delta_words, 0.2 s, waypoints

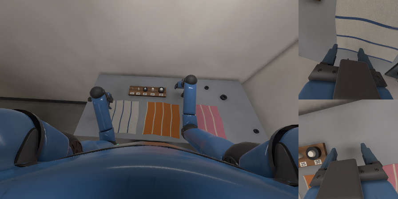R 271 696 516, 3 90 42, 100 0 -7, 77. L -305 694 361, -5 98 20, -6 20 -98, 66. Base. Camera 1586, 0 87 50, 100 0 0

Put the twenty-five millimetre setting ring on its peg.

R right 99 down 2 near 13 cw 9 L up 1 near 1 B500500500
